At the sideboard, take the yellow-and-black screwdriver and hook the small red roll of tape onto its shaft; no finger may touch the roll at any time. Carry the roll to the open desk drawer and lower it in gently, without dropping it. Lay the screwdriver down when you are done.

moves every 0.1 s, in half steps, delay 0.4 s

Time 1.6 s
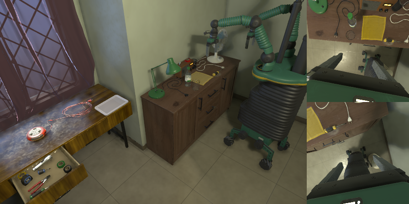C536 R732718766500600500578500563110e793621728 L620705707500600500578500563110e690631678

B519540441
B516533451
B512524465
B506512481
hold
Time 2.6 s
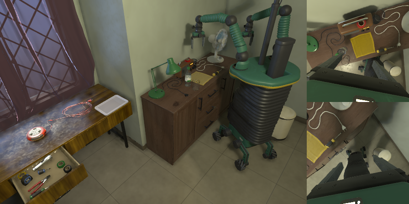C536 R723718771501600500595499532110e770621713 L597706754501600500595499532110e657630701

hold
hold
hold
hold
L511504501502504501500
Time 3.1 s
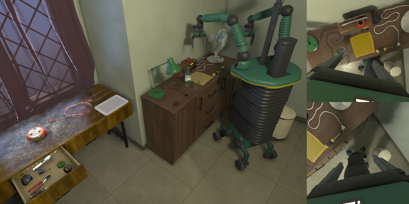C536 R724718770500600500595500532110e770621714 L598706754500600500595500532110e657631702

L516514504504508500496
L527530508508514498500
L539544512513520498492
L550556516517526498500
L557564520518530496496
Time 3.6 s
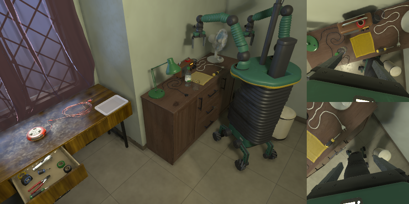C536 R724718770500600500595500532110e770621714 L599706754500600500595500531110e657630701

L561568522519530494500
L561568522521530495496
L560568519521532495500
L560568519520532497496
L562566520520532497500
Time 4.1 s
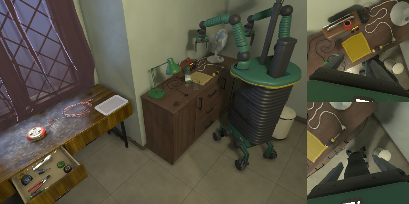C536 R724718770500600500595500532110e770621714 L609720758504599512599495511098e660628698

L562566520521532495496
L560568519519532494500
L560568519518532496496
L563568519520532497500
L563568519521530495496
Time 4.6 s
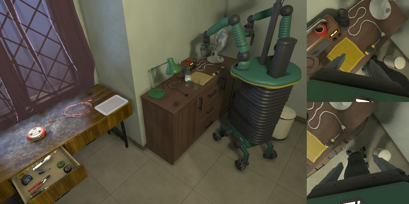C536 R724718770500600500595500532110e770621714 L625739764514595527598492480090e658629697

L561568518521530495500
L559568517521530495496
L553570516518528496500
L542570514514522496496
L527566508510514499500
